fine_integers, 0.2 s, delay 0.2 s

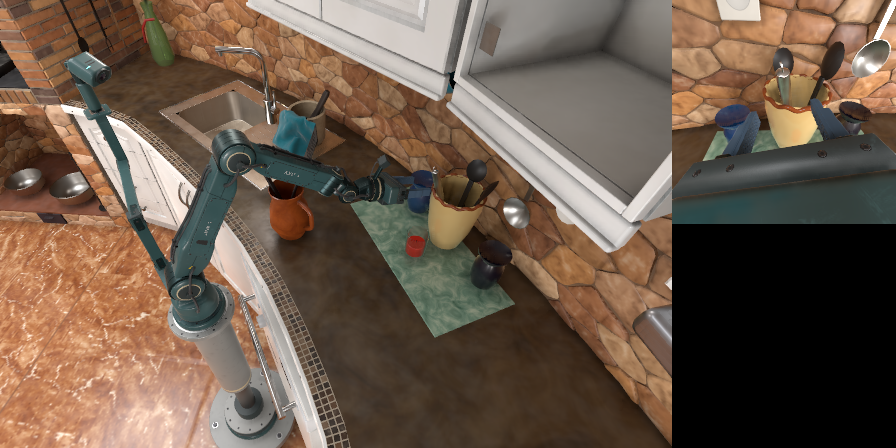R 627 -169 241, 92 -32 -22, -26 -93 25, 72. Camera -35 -649 921, 42 54 -73, 79 -62 0
62739,-16934,24064,21987,-744,16920,7160

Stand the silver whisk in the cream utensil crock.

56579,-15171,27260,24105,-59,13900,8957
